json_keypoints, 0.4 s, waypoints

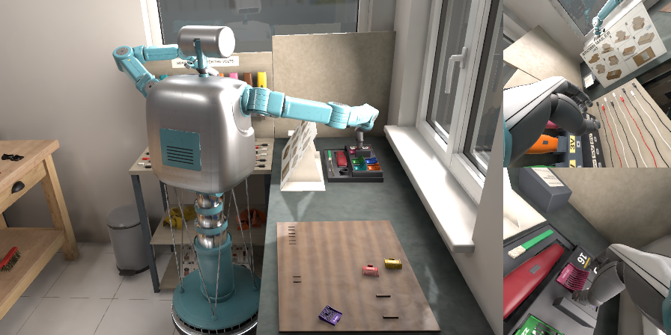R 553 -519 76, -7 -2 -100, 94 33 -7, 27, tips 15 18 125, 15 75 126, 6 45 63. L 371 160 353, 0 0 -100, -58 82 0, 30, tips 15 -24 125, 21 -69 125, 4 -69 125. Base. Camera -1295 -879 878, 80 41 -44, 43 -90 -5
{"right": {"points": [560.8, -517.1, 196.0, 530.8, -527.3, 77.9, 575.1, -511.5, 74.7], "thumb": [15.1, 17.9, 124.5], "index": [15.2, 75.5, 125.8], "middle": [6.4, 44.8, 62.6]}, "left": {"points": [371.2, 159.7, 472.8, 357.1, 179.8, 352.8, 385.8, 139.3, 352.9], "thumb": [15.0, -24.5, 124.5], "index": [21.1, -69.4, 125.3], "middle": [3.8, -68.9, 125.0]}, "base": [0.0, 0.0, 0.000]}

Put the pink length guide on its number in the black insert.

{"right": {"points": [560.9, -517.2, 191.7, 537.6, -525.1, 73.1, 568.5, -514.0, 70.9], "thumb": [15.2, 19.1, 124.5], "index": [15.2, 75.6, 126.8], "middle": [6.5, 44.8, 62.6]}, "left": {"points": [371.6, 159.9, 472.8, 357.5, 180.1, 352.7, 385.9, 139.1, 352.8], "thumb": [15.2, -23.8, 124.6], "index": [21.1, -68.8, 125.3], "middle": [3.8, -69.0, 125.0]}, "base": [-0.2, 0.1, 0.000]}
